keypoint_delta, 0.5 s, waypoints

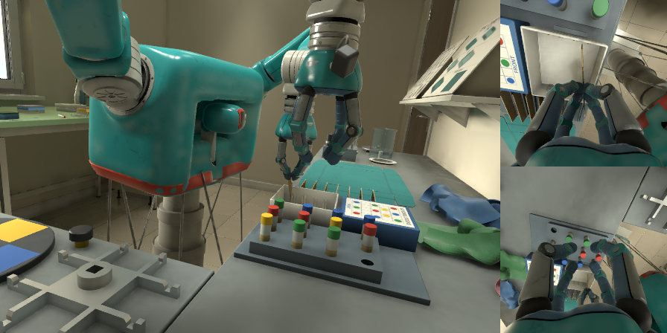R 97 64 406, 0 100 0, -65 0 76, 31, tips 0 -22 123, 22 0 123, 0 22 123, -22 0 123. L 99 151 634, 0 100 2, -79 1 -61, 0, tips 0 7 123, 7 0 122, 0 -7 123, -7 0 123. Base. Camera 250, 2 22 98, 100 -8 0

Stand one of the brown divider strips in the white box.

R500500500503500496497500503t500500500i499500499m500500499r501500499 L502514498498500504501500500t500487492i483500489m500520487r518500489 B500500500
